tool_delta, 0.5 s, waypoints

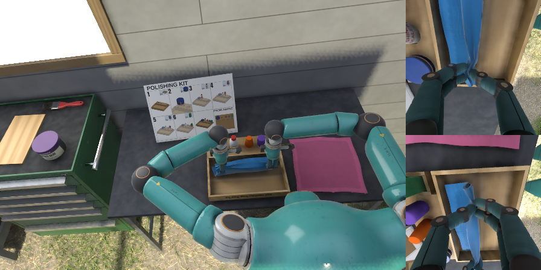R 164 1043 588, 1 100 0, 2 0 -100, 0, tips 0 -4 142, 12 9 145, -12 8 145. L -39 1042 581, 0 100 0, 2 0 -100, 1, tips 0 0 142, 12 -18 145, -12 -19 145. Base. Camera 1141, -10 81 58, 99 12 0

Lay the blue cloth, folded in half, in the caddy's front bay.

R499545537500498499500t500516491i500487493m500482491 L500545538500500499499t500485489i500516494m500516494 B500500500
